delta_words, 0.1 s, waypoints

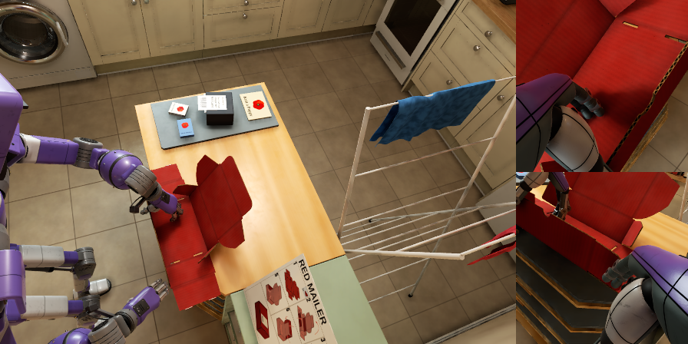R -222 1146 218, -16 94 29, 76 -7 64, 96, tips 15 -12 123, 21 105 124, 4 106 125, -13 106 122. L -215 1152 486, -36 93 1, -93 -36 2, 90, tips 15 8 124, 21 -94 126, 4 -100 124, -13 -96 122. Base. Camera 1986, 10 86 51, 99 -11 0

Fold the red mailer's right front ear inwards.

R right 30 away 10 ccw 3t500500500i500501500m500500499r500501500 L left 1 down 11 tipleft 3 close 26t500482503i499507501m500507501r500503500 B500500500
